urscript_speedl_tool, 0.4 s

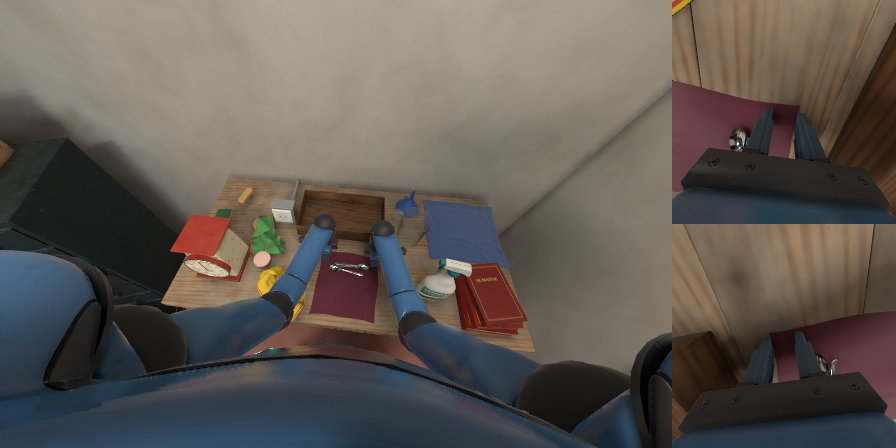R 156 857 396, 0 100 0, -12 0 -99, 32. L -39 857 423, -1 100 0, 11 0 99, 32. Base. Camera 870, 0 83 56, 100 0 0

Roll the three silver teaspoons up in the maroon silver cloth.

speedl(in_tool([0.000, 0.000, 0.000, 0.00, 0.00, 0.00]), a=5) # right
rq_move(177) # right
speedl(in_tool([0.000, 0.000, 0.003, 0.00, 0.00, 0.00]), a=5) # left
rq_move(177) # left
set_base([0.000, 0.000, 0.000])
